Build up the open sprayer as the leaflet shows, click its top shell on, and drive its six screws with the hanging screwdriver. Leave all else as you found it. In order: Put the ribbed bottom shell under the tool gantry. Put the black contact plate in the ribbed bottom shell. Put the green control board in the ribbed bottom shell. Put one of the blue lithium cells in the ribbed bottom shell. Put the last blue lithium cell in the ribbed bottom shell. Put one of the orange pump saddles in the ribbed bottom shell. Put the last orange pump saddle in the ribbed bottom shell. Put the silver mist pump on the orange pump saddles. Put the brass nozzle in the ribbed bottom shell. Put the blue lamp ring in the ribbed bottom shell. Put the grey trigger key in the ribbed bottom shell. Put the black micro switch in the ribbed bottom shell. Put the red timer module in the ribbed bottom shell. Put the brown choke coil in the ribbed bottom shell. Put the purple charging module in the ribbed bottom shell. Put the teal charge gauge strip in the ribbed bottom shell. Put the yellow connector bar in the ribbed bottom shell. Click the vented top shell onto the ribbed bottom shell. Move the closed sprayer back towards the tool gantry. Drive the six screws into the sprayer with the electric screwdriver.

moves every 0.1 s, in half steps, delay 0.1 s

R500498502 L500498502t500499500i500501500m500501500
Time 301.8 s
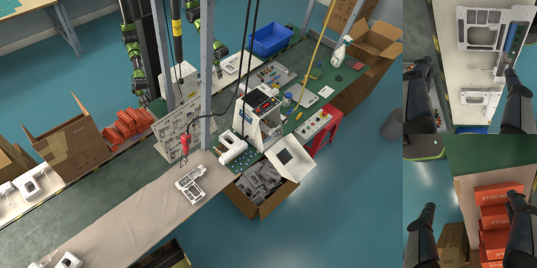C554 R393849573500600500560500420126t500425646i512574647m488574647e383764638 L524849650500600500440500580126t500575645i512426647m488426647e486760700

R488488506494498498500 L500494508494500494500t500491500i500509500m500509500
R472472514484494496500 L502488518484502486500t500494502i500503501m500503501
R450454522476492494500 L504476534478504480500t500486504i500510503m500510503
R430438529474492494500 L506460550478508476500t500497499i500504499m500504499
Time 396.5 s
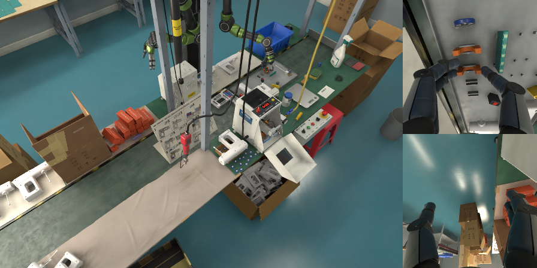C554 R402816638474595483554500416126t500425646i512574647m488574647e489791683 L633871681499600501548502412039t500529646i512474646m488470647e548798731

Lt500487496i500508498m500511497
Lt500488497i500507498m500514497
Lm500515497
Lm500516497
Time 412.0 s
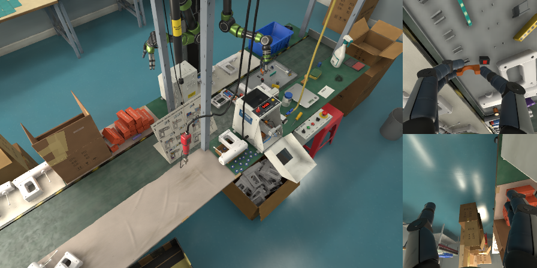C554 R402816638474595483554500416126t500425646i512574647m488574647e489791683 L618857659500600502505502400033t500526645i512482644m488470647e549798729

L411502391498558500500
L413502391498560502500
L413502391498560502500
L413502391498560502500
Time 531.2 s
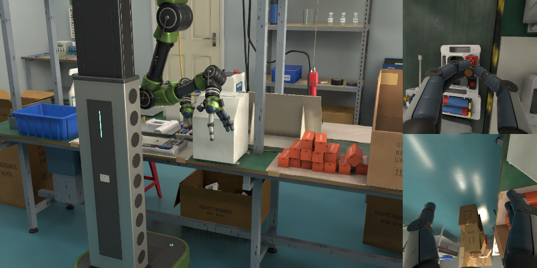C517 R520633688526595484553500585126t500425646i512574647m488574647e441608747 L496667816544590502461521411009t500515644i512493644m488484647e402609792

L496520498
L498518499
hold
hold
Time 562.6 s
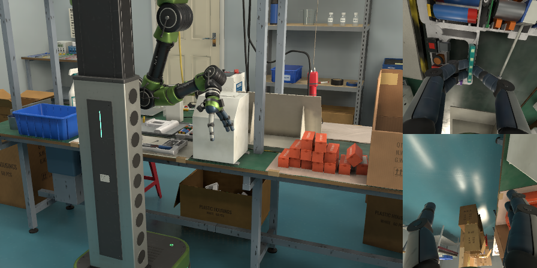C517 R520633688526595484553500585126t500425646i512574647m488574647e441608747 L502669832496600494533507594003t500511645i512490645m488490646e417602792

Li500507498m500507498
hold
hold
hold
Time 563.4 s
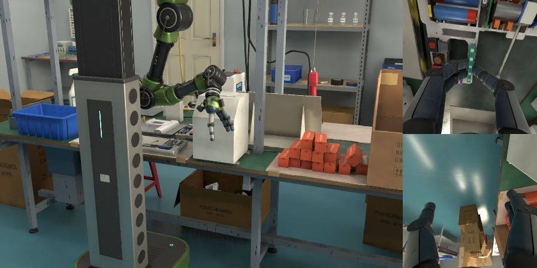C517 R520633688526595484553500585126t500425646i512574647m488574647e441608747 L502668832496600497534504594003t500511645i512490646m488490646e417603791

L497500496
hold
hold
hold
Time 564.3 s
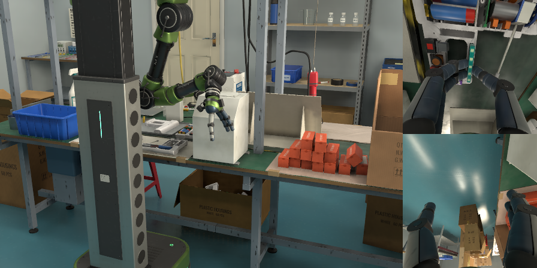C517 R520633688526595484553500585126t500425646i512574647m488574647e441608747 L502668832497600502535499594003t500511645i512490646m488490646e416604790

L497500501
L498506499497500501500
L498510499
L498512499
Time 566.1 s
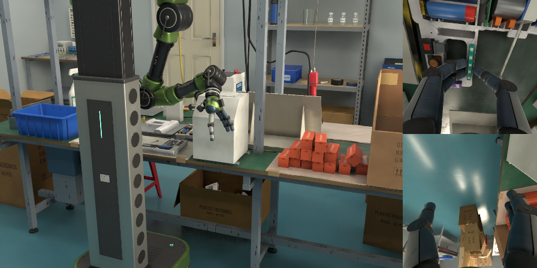C517 R520633688526595484553500585126t500425646i512574647m488574647e441608747 L503671832496600500535502594013t500516645i512486646m488486646e417603790

L496492498t500501500i500499500m500499500
L496484498
L498476499
L498472499
L498478499
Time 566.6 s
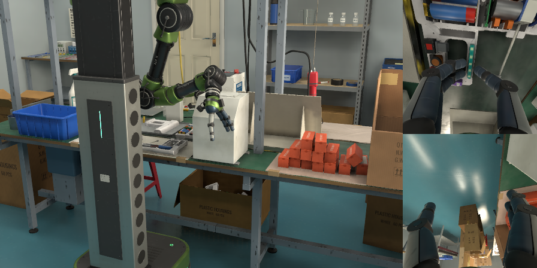C517 R520633688526595484553500585126t500425646i512574647m488574647e441608747 L502669832496600500535502594014t500516645i512485646m488485646e416603790

hold
hold
hold
L483484512500492500500t500502500i500497500m500498500
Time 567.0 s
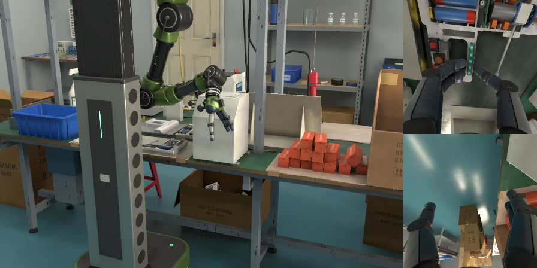C517 R520633688526595484553500585126t500425646i512574647m488574647e441608747 L502667832496600500535502594014t500516645i512485646m488485646e416603790

L467470526501482498500
L438472550501468498500
L416482568501456498500
L398494581503446499500
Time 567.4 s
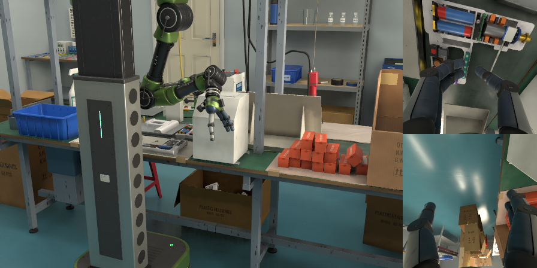C517 R520633688526595484553500585126t500425646i512574647m488574647e441608747 L496663838497600500523501597018t500518645i512483646m488483646e413605791

L396498585503438499500
L397500583503436499500
L401498581501434498500
L404498578503434499500
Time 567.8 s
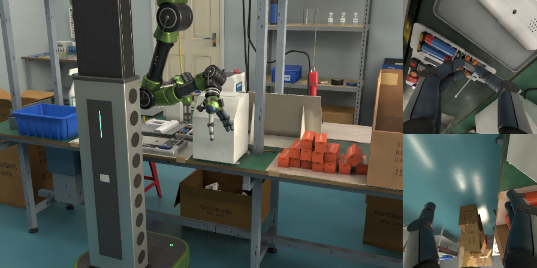C517 R520633688526595484553500585126t500425646i512574647m488574647e441608747 L478663853499600500486500599018t500518645i512482646m488483646e406607794

L408498575503434499500
L411498572503434499500
L411498572501434498500
L412498571501434498500
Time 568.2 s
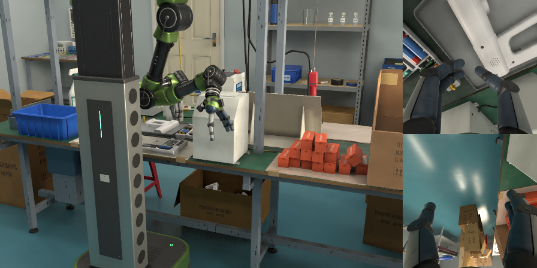C517 R520633688526595484553500585126t500425646i512574647m488574647e441608747 L463662867500600500448500586018t500518645i512482646m488483646e403607799

L411498572500434500500
L409498572500436500500
L408498575498436499500
L405500576499434497500
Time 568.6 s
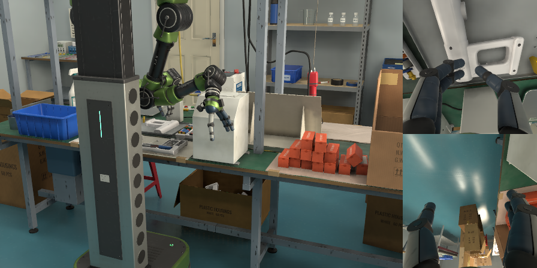C517 R520633688526595484553500585126t500425646i512574647m488574647e441608748 L445663882501600500416501555018t500518645i512482646m488483646e401605808

L403498580499434497500
L401498581500436500500
L400498582500440500500
L406502574500448500500
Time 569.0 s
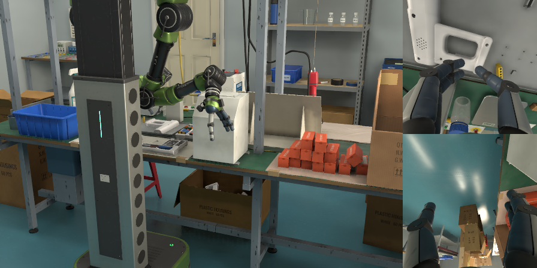C517 R520633688526595484553500585126t500425646i512574647m488574647e441608748 L428663896503600500402503518018t500518645i512482646m488483646e399601819

L417506566498458499500
L435512551500468500500
L453514537500478500500
L472510520500488500500
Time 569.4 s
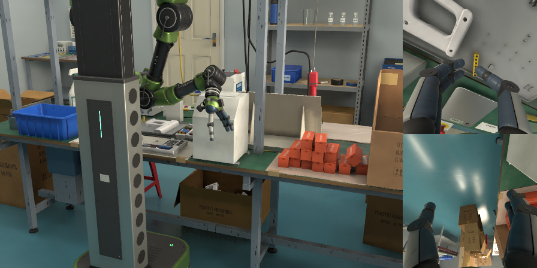C517 R520633688526595484553500585126t500425646i512574647m488574647e441608748 L417664906503600500400503498018t500518645i512482646m488483646e397596828

L487504509
hold
hold
hold
hold
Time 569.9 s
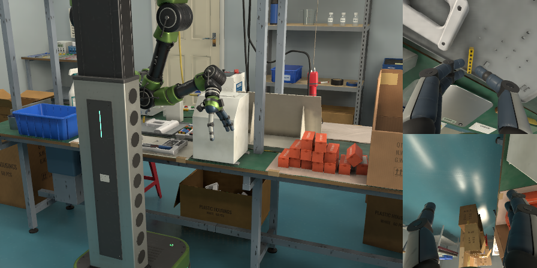C517 R520633688526595484553500585126t500425646i512574647m488574647e441608748 L414665908503600500400503494018t500518645i512482646m488483646e396594831

hold
hold
hold
L502498496
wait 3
L501516498
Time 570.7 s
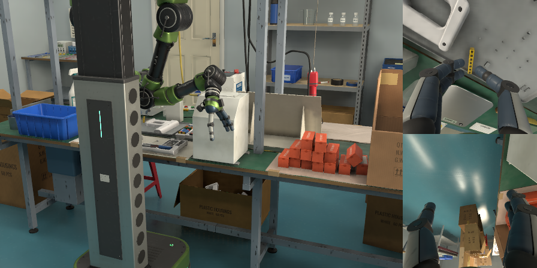C517 R520633688526595484553500585126t500425646i512574647m488574647e441608748 L415665908503600500400503494018t500518645i512482646m488483646e396594831

L501534498
L501546498
L500542500503498499500
L499528497
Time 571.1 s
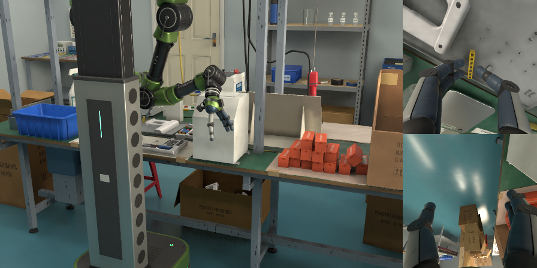C517 R520633688526595484553500585126t500425646i512574647m488574647e441608748 L415672908503600500400503494018t500518645i512482646m488483646e397593833

L499512497
hold
hold
Lt500496500i500503500m500504500
Lt500495500i500504500
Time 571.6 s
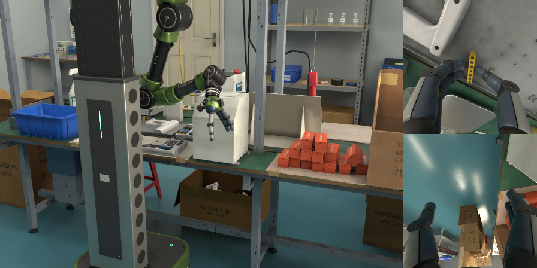C517 R520633688526595484553500585126t500425646i512574647m488574647e441608748 L415674908504600501400504493018t500518645i512482646m488483646e397593833

Lt500495500m500505500
Lt500495500i500504500m500505500
Lt500495500i500504500m500505500
Lt500500499i500504500m500501500
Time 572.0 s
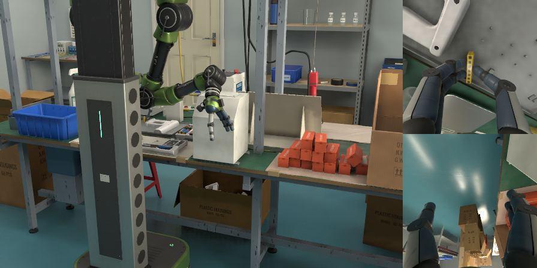C517 R520633688526595484553500585126t500425646i512574647m488574647e441608748 L415674908504600501400504493009t500513646i512486646m488488647e397593833

Lt500497499i500501500m500502499
Lt500493497i500503498m500505498
Lt500489495i500506497m500508496
Lt500489495i500507497m500509496
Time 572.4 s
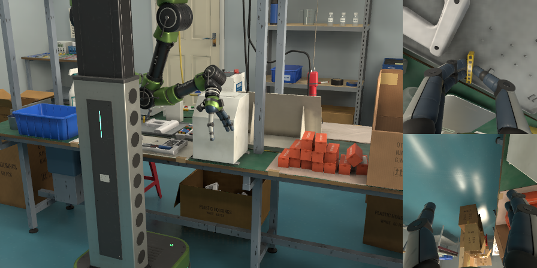C517 R520633688526595484553500585126t500425646i512574647m488574647e441608748 L415674908504600501400504493007t500512645i512487647m488489647e397593833

hold
hold
L498490499
L498484499t500491496
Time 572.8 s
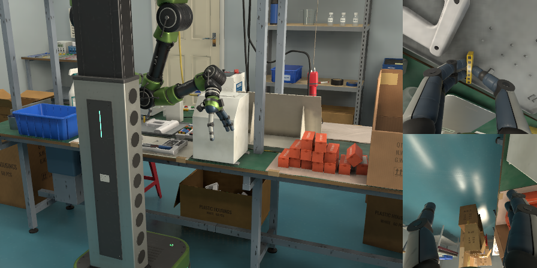C517 R520633688526595484553500585126t500425646i512574647m488574647e441608748 L415674908504600501400504494005t500511645i512488646m488489646e397593832

L499484497
hold
hold
L500498500
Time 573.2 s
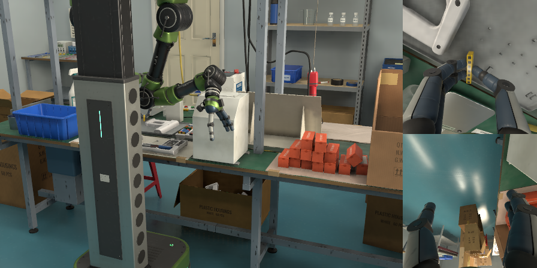C517 R520633688526595484553500585126t500425646i512574647m488574647e441608748 L415672908504600501400504493005t500511645i512488646m488489646e397593832

hold
hold
hold
R499490497e501490498 L499488497e501488503
R499474497e501472498 L499472497e501470503
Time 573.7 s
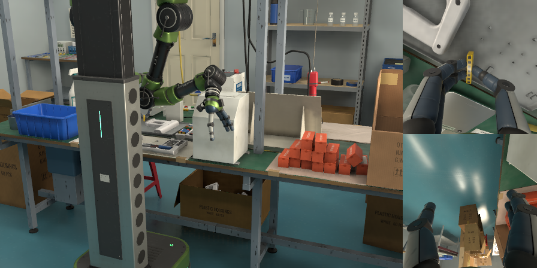C517 R520633688526595484553500585126t500425646i512574647m488574647e441608748 L415672908504600501400504493005t500511645i512488646m488489646e397593832

R499454497e501456498 L499452497e501454503
R499444497e501448498 L499442497e500446500
R499442497e502448496 L499440497e500446500
R501448498e499448497 L499448497e501446503
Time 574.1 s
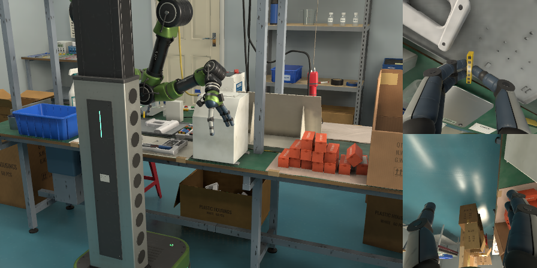C517 R520625688526595484553500585126t500425646i512574647m488574647e442600748 L415664908504600501400504494005t500511645i512488646m488489646e397585832

R501464498e496456498 L499462497e502452505
Re496474500 Le502470505
hold
hold
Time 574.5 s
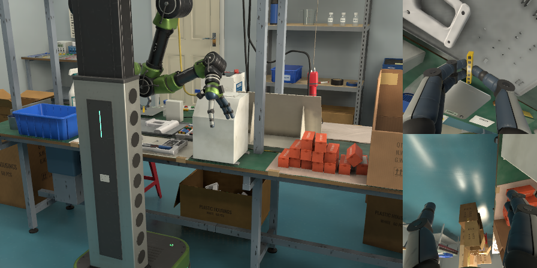C517 R520619688526595484553500585126t500425646i512574647m488574647e441594748 L415658908504600501400504493005t500511645i512488646m488489646e397579832

hold
hold
L519498478500502500500t500491497i500508497
L539500457500506500500
L565502431500510500500
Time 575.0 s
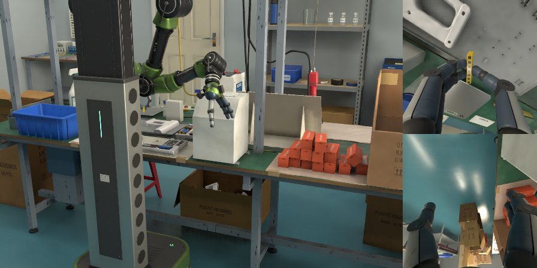C517 R520619688526595484553500585126t500425646i512574647m488574647e441594748 L415658907504600501400504494005t500511645i512488646m488489646e397580831

L580502414500512500500
L590504402500514500500
L595504397500514500500
L597504398500516500500
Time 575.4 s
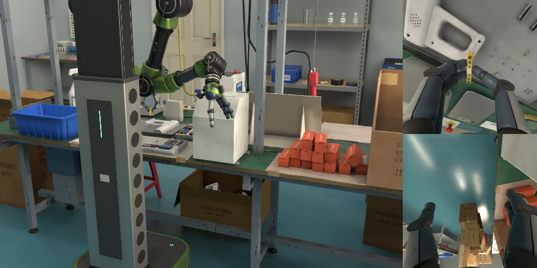C517 R520619688526595484553500585126t500425646i512574647m488574647e441594748 L428659893503600501400503500005t500511645i512488646m488489646e400586821

L597504398498518499500
L595506397498520499500
L595504397498520499500
L596504395498518499500
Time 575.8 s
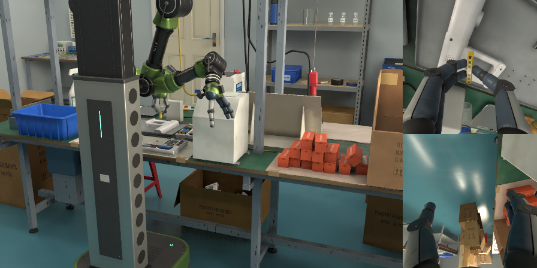C517 R520619688526595484553500585126t500425646i512574647m488574647e441594747 L445660875503600500401503511005t500511645i512488646m488489646e403589810

L597504398498518499500
L597504398498518499500
L597504398498518499500
L594504399501518498500
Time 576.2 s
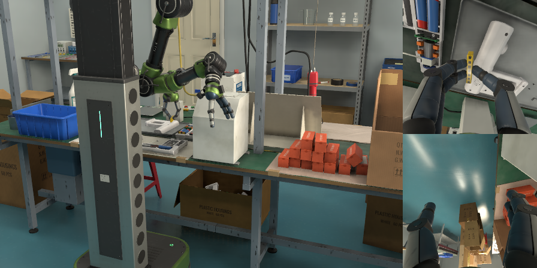C517 R520619688526595484553500585126t500425646i512574647m488574647e441594747 L464661855503600499403503524005t500511645i512488646m488489646e411589802

L590504402501516498500
L581506411498514499500
L572508421498510499500
L554516440498508499500
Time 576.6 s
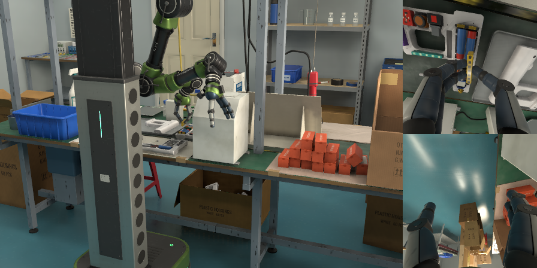C517 R520619688526595484553500585126t500425646i512574647m488574647e441594747 L478662840503600500405503532005t500511645i512488646m488489646e417587798

L539518457
L520514477
L508506488
hold
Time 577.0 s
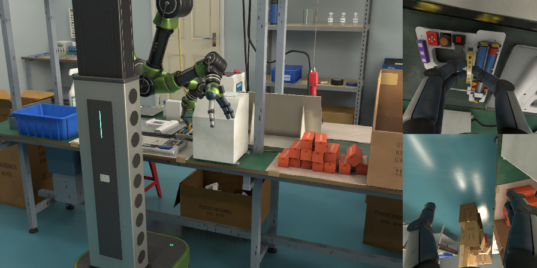C517 R520619688526595484553500585126t500425646i512574647m488574647e441594747 L486665831503600499406503535005t500511645i512488646m488489646e424583796

hold
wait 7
L496498500
hold
hold
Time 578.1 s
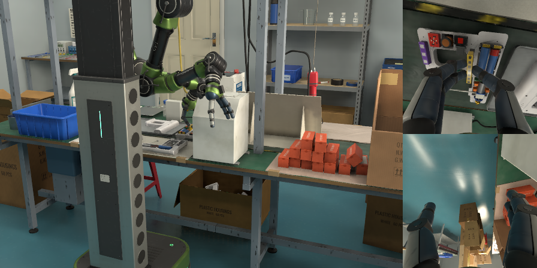C517 R520619688526595484553500585126t500425646i512574647m488574647e441594747 L487665831503600499406504535005t500511645i512488646m488489646e424583796

hold
L496504500500506496500
L494508499498510490500
L492512498498508490500
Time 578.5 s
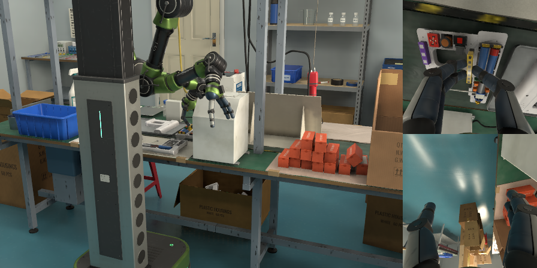C517 R520619688526595484553500585126t500425646i512574647m488574647e441594747 L487666831505600498407505537005t500511645i512488646m488489646e423584796

L494514499499506493500
L496516500
L496518498
L498512499
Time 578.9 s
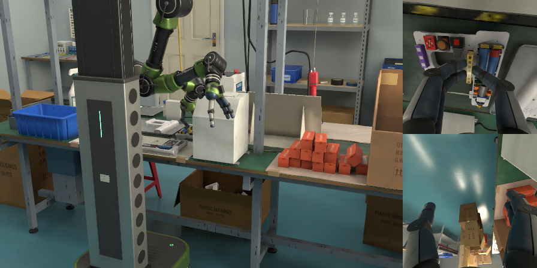C517 R520619688526595484553500585126t500425646i512574647m488574647e441594747 L486668831508600497409509540005t500511645i512488646m488489646e420586795

hold
hold
hold
Lt500493497i500506498m500506498
Lt500498499i500502499m500502499
